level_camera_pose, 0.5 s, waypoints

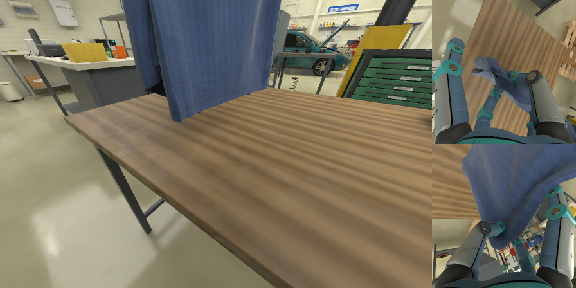R 100 -209 381, -33 84 44, -50 -55 67, 5, tips 0 -1 121, 76 0 122, 0 17 123, -75 0 122. L -66 -206 255, -33 84 44, -50 -54 67, 4, tips 0 14 123, 75 0 122, 0 -3 120, -81 0 120. Base. Head 0 34. Camera 193, 0 57 82, 100 0 0
R525448345467584544450445567005t500500500i500500500m500500500r500500500 L483449314467584544450446567004t500500500i500500500m500500500r500500500 B500500500 E500500

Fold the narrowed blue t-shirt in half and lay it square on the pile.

R527443340478578558472438573000t500520484i500500499m500466476r500500501 L478443321478579557472439574000t500477484m500527476r496500498
